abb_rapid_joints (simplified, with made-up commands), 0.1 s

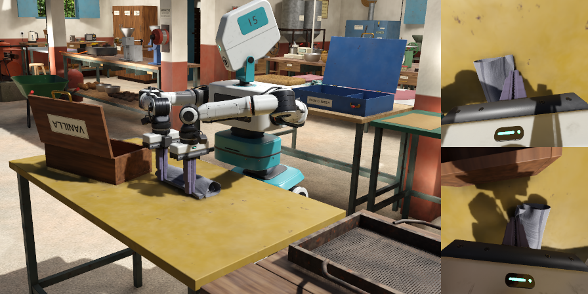R joints 95 8 -87 71 93 -95 -21, 511 -6 820, 0 0 -100, -99 10 0, 3. L joints 110 28 -112 80 -70 82 132, 532 164 822, 0 0 -100, 100 -10 0, 3. Torso joints 203. Base. Camera 1539 1243 1379, -70 -66 -27, -69 73 2
T_ROB_R: MoveAbsJ [94.6,7.7,-87.3,70.6,93.2,-94.9,-21.1], v10, fine, tool0;
T_ROB_R: g_MoveTo 2.7;
T_ROB_L: MoveAbsJ [110.3,28.0,-112.2,80.4,-70.0,81.6,131.7], v10, fine, tool0;
T_ROB_L: g_MoveTo 2.7;
Set_torso [203.5];
Set_base [0.0,0.0,0.0];

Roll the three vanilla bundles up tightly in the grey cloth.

T_ROB_R: MoveAbsJ [94.6,7.8,-87.3,70.8,93.2,-94.9,-21.1], v10, fine, tool0;
T_ROB_R: g_MoveTo 23.7;
T_ROB_L: MoveAbsJ [110.3,28.0,-112.2,80.4,-70.1,81.5,131.7], v10, fine, tool0;
T_ROB_L: g_MoveTo 27.7;
Set_base [-0.1,0.0,0.0];
